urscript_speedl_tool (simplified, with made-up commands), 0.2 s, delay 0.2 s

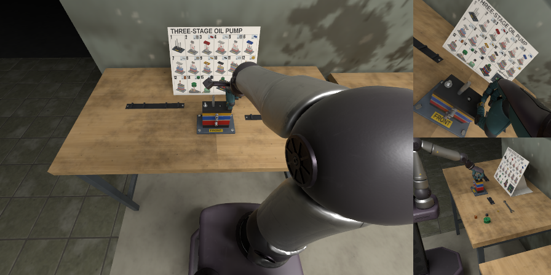R 89 473 492, 0 100 0, -2 0 100, 2, tips 19 34 107, 19 58 108, 7 45 69, -10 42 62, -22 40 56. Camera 594, 0 82 57, 100 0 0

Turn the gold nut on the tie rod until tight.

speedl(in_tool([0.000, 0.000, 0.000, 0.00, 0.00, 0.00]), a=5)
rq_move(237)
set_thumb([-0.013, -0.005, 0.001])
set_index([0.012, 0.002, 0.002])
set_middle([0.000, 0.000, 0.000])
set_ring([0.000, 0.000, 0.000])
set_little([0.000, 0.000, 0.000])
